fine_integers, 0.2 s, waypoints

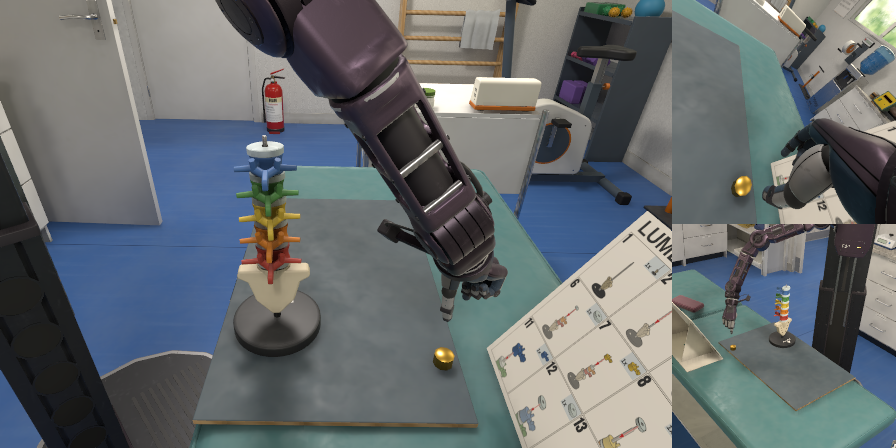R 340 -524 132, 0 0 -100, 100 10 0, 27, tips 12 12 105, 13 66 105, 5 37 62, -8 34 56, -18 33 50. Base. Camera -80 -731 525, 57 63 -53, 75 -67 2
33968,-52442,13159,-21094,-23269,-8,2657,1202,1229,10461,1265,6605,10541,546,3688,6224,-826,3370,5564,-1831,3256,5006,0,0,0

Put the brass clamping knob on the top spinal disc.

34035,-52472,11087,-21095,-23275,0,2722,1212,1257,10463,1267,6623,10542,547,3718,6146,-828,3386,5538,-1808,3305,4967,-2,-2,0
